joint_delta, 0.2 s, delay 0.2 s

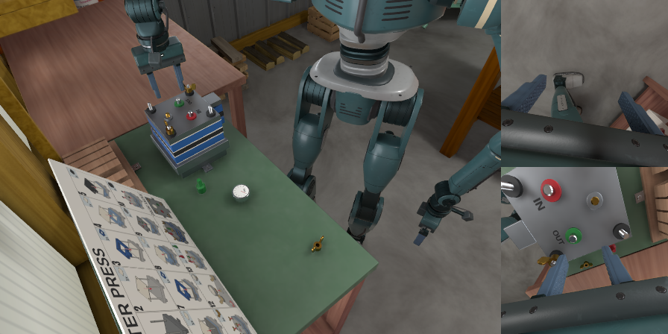R joints 64 91 -68 120 -92 87 -23, 338 -411 1035, 0 0 -100, 79 -61 0, 52. L joints 6 35 -93 51 -162 16 -24, 97 327 495, -1 -1 -100, 99 -17 -1, 110. Torso joints 485. Camera 853 134 1533, -55 -35 -75, -46 88 -7

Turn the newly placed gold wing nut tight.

R488552496561508476381499 L499500501500498500501500
